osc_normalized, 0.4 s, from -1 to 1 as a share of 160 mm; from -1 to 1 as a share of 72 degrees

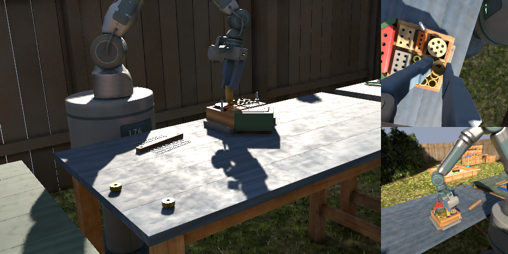R 358 292 895, -6 -25 -97, -98 21 1, 27. Base. Camera 1367 -916 1191, -68 68 -28, 71 70 -5

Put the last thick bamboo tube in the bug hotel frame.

[0.009, 0.012, -0.009, 0.001, 0.007, 0.000, 1.00, 0.000, 0.000, 0.000]
